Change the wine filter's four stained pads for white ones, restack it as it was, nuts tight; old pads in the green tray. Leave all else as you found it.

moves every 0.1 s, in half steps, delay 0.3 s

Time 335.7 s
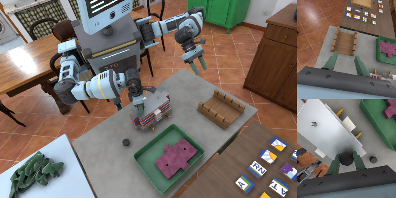C547 R465675391500600500493500400038e387621386 L552650427539577450421500438052e561616524

R496502502502610501500
R496502502502608501500
R496502502503608499500
R498502503503610499500e496496500
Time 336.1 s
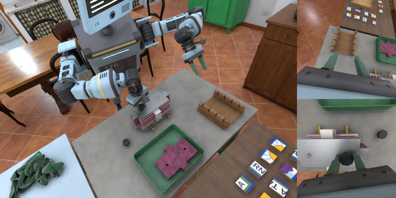C547 R464675391500600499421500438038e387620386 L552650426539577450421500438052e561616524

R498502503503610499500
R498502503501608498500e496494500
R498502503501602498500
R499500502501592498500
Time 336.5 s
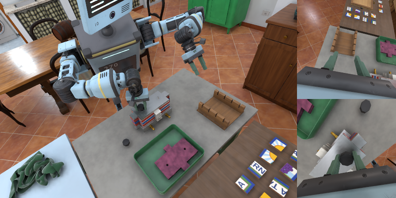C547 R464675391500600500401500516038e387619386 L552650427539577450421500438052e561616524

R499500502501572498500e496494500
R501500503501552498500
R501500503500528500500
hold
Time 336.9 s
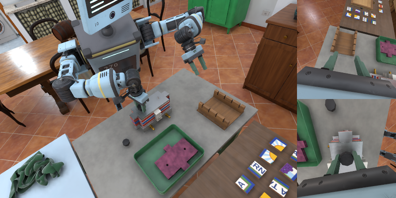C547 R464675391500600500437500577038e387618386 L552650427540577450421500438052e561616524

hold
R499500502500480500514
R499500502500458500500
R501500503500434500500
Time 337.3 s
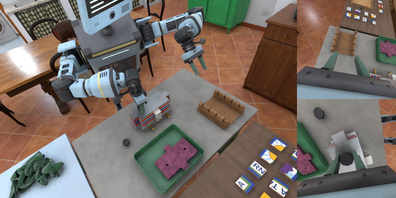C547 R464675391500600500452500587038e387618386 L552650426540577450421500438052e561616524

R500500500498416499500e500498500
R500502500500404500500
R500500500500396500500
R500500500500390500500
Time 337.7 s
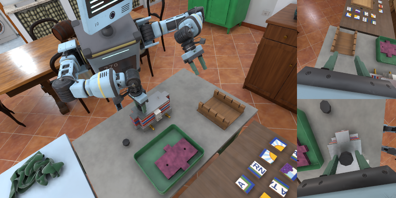C547 R464675391500600500423500564052e387619386 L552650427540577450421500438052e561616524

R499500497500390500500e498506499
R501500498500392500500
R500500500500392500500e500502500
R500500500500390500500
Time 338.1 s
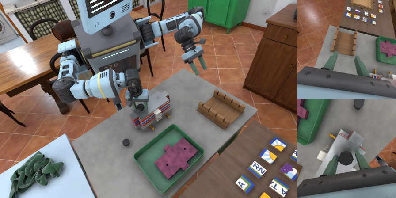C547 R464675391500600500401500490052e387620386 L552650427540577450421500438052e561616524

R500500500498390499500
R500500500498392499500e498504499
R500500500499392502500
R500500500499390502500
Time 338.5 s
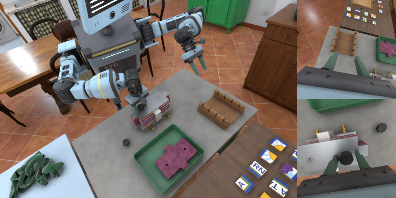C547 R464675391500600500440500420052e386622386 L552650427540577450421500438052e561616524

R500500500500390500500e500502500
R500500500500390500500
R500500500500390500500
R500502500500390500500e500500500
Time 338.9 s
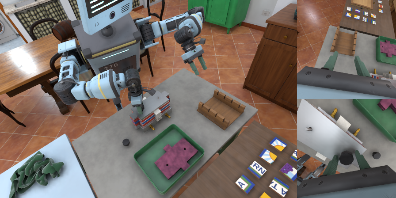C547 R464675391500600500518500402052e387623386 L552650427540577450421500438052e561616524

R500500500498390499500
R500498500498390499500
R500500500499392502500
R500500500499392502500e500502500
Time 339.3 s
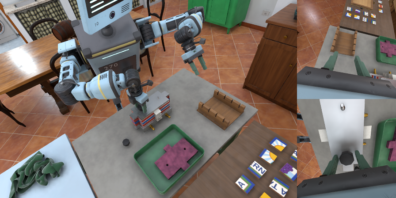C547 R464675391500600500585500447052e387623385 L552650427540577450421500438052e561616524

R500502500500390500500
R500500500500390500500e500498500
R500500500500392500500
R500500500500398500500
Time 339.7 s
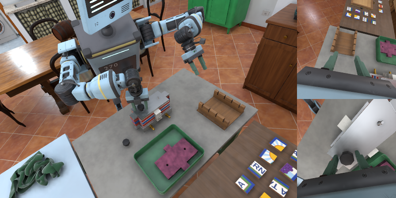C547 R464675391500600500596500526052e387624385 L552650427539577450421500438052e561616524

R500500500500408500476
R500500500500428500500e500498500
R500500500500452500500
R500500500500492500500
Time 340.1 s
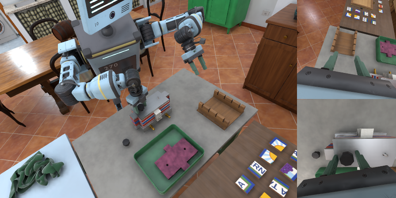C547 R464675391500600500549500587052e387625385 L552650427540577450421500438052e561616524

R500500500500530500500
R500500500500562500500
R500500500500584500500e500494500
R500500500500596500500
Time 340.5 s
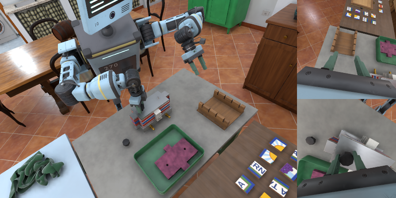C547 R464675391500600500529500596038e387625385 L552650427540577450421500438052e561616524

R500500500500604500500
R498500499500608500500
R499500497500610500500e497492501
R498500499500610500500
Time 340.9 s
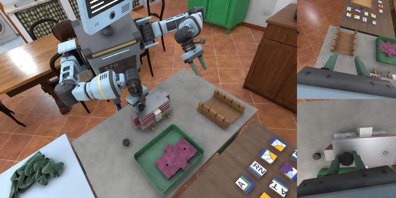C547 R464675391500600500581500559038e387624385 L552650427540577450421500438052e561616524

R498500499500610500500
R498500499500610500500
R497500498500610500500e496492500
R497500498500610500500
